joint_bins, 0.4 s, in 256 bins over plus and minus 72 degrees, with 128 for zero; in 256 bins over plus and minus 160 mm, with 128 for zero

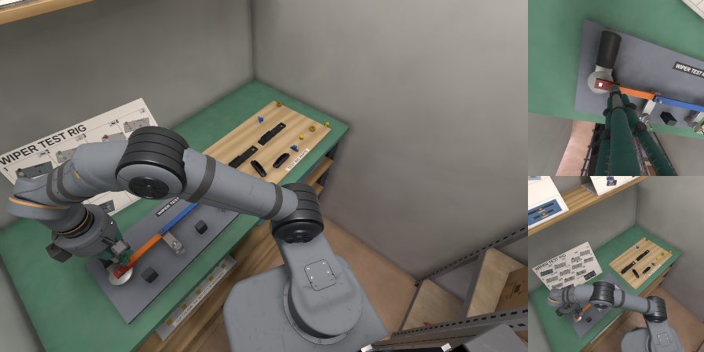R joints 2 -75 45 73 -21 73 -36, 350 427 87, 0 0 -100, 100 -2 0, 16. Torso joints 747. Camera 10 143 733, 57 -21 -79, -35 -94 0

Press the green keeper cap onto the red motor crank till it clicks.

129 127 131 129 130 123 130 0 128
